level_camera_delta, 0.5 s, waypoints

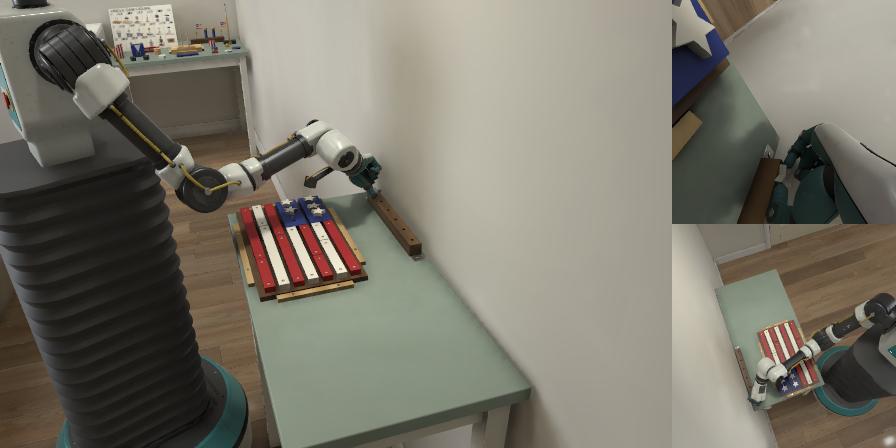R 76 632 1282, 59 80 7, -11 0 99, 11, tips 18 28 106, 18 65 108, 6 44 74, -10 40 66, -21 39 59. Base. Camera 663, -2 49 87, 100 4 0

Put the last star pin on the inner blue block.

R499500500500500500492t500505499i501492498m500500500r500500500l500499499 B500500500
